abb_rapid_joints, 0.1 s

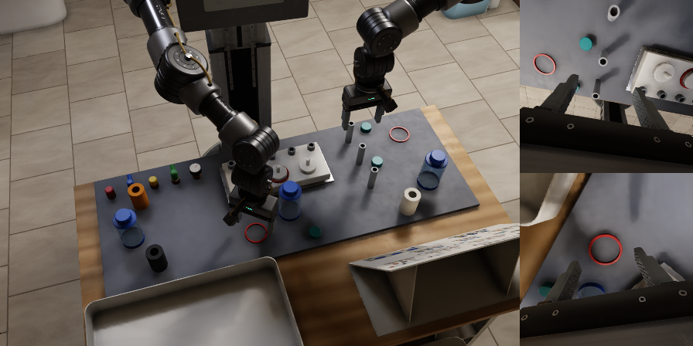R joints 84 -8 -115 39 -70 15 -6, 631 -61 64, -1 0 -100, -55 -83 1, 80. L joints 106 38 -115 123 -70 2 -1, 443 256 179, 1 -1 -100, 10 -100 1, 80. Torso joints 832. Base. Camera 1305 -131 1200, -59 8 -81, 16 99 -3
T_ROB_R: MoveAbsJ [84.2,-7.5,-114.9,38.7,-70.3,14.9,-6.3], vmax, fine, tool0;
T_ROB_R: g_MoveTo 80.0;
T_ROB_L: MoveAbsJ [106.1,37.5,-115.5,123.3,-69.9,2.0,-1.0], vmax, fine, tool0;
T_ROB_L: g_MoveTo 80.2;
Set_torso [832.0];
Set_base [0.0,0.0,0.0];

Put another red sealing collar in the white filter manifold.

T_ROB_R: MoveAbsJ [83.8,-7.9,-114.9,38.3,-69.8,14.5,-5.7], vmax, fine, tool0;
T_ROB_L: MoveAbsJ [109.5,46.7,-118.5,124.9,-70.9,2.8,-8.9], vmax, fine, tool0;
